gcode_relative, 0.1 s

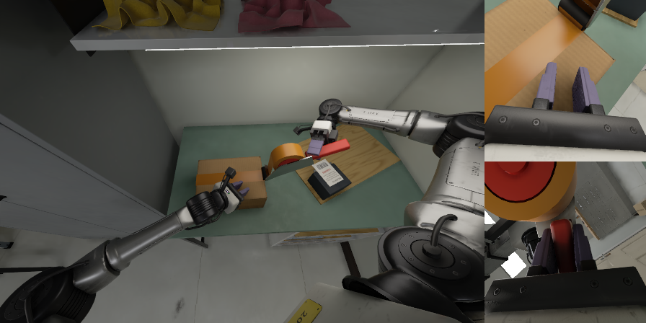R 306 -434 249, -40 87 -27, -27 -40 -88, 22. L 392 -186 147, 4 -84 -54, -100 -5 0, 24. Base. Camera 214 -46 698, 41 -33 -85, -62 -78 0

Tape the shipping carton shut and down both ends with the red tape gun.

T1 G91 G1 X0.5 Y-0.1 Z-7.3 A0.0 B0.0 C0.0 S0.0
